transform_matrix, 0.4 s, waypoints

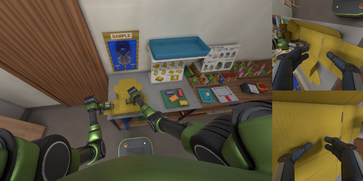R 530 24 807, -1 46 -89, -3 89 46, 32, tips 0 -23 143, 12 26 146, -12 26 146. L 462 205 884, 11 -69 -71, -10 71 -70, 46, tips 0 32 145, 12 -31 147, -12 -31 147. Base. Head -6 57. Camera 97 -5 1726, 54 -5 -84, -10 -99 0
right matrix: -0.999 -0.034 -0.006 0.530 -0.033 0.887 0.461 0.024 -0.010 0.461 -0.887 0.807; gripper: 0.032; thumb: 0.000 -0.023 0.143; index: 0.012 0.026 0.146; middle: -0.012 0.026 0.146
left matrix: -0.989 -0.103 0.108 0.462 -0.150 0.706 -0.692 0.205 -0.005 -0.700 -0.714 0.884; gripper: 0.046; thumb: 0.000 0.032 0.145; index: 0.012 -0.031 0.147; middle: -0.012 -0.031 0.147
base: 0.000 0.000 0.000
head: -0.100 1.000

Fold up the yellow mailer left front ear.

right matrix: -0.999 -0.030 -0.017 0.525 -0.034 0.883 0.468 0.021 0.001 0.469 -0.883 0.790; gripper: 0.068; thumb: 0.000 -0.058 0.146; index: 0.012 0.027 0.146; middle: -0.012 0.027 0.146
left matrix: -0.997 -0.049 0.066 0.387 -0.082 0.613 -0.786 0.217 -0.002 -0.788 -0.615 0.859; gripper: 0.047; thumb: 0.000 0.033 0.146; index: 0.012 -0.030 0.147; middle: -0.012 -0.030 0.147
head: -0.098 1.000
